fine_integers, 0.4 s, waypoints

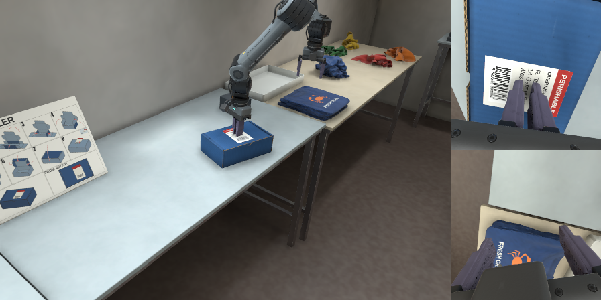R 22 14 232, 0 0 -100, 100 -3 0, 94. L 287 426 93, 0 0 -100, 72 -69 0, 12. Base. Camera 102 1801 818, 14 -85 -51, -98 -20 5
2196,1357,23215,22485,21918,-6,9400,28718,42560,9251,-28880,-12300,35,1212,0,0,0

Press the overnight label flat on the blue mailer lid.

2186,1311,23201,22483,21917,-13,9400,29446,41849,9967,-28876,-12299,16,1228,14,13,-1
